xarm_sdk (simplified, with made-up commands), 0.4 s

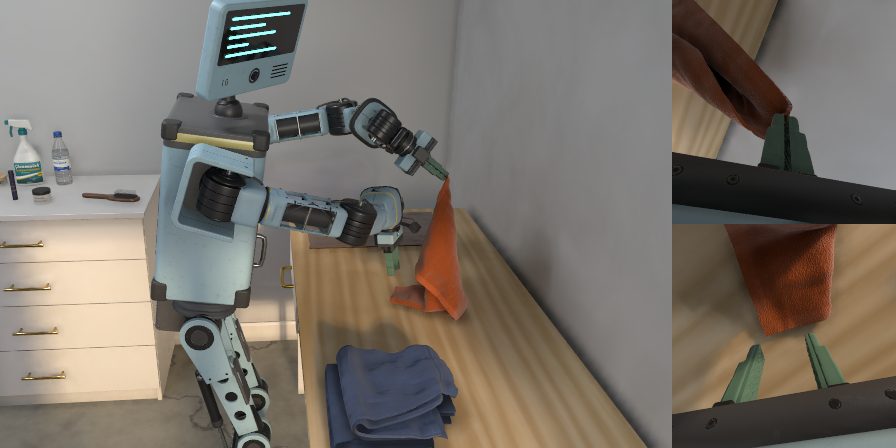R 472 71 897, 12 -13 -98, -43 -90 7, 46. L 568 -30 1221, 78 1 -63, 61 23 76, 3. Base. Camera 109 -1669 1772, 10 92 -38, 99 -10 1
right.set_servo_cartesian([472.1, 70.9, 897.4, 175.9, -9.4, -24.9])
right.set_gripper_position(352)
left.set_servo_cartesian([568.3, -30.4, 1221.2, 129.5, 10.0, 98.8])
left.set_gripper_position(21)
base.move(0.0, 0.0, 0.0)

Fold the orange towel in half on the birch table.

right.set_servo_cartesian([480.2, 73.9, 876.6, 175.9, -9.4, -23.6])
left.set_servo_cartesian([568.1, -30.5, 1221.4, 129.4, 10.0, 98.8])
left.set_gripper_position(20)
base.move(0.1, 0.1, 0.0)
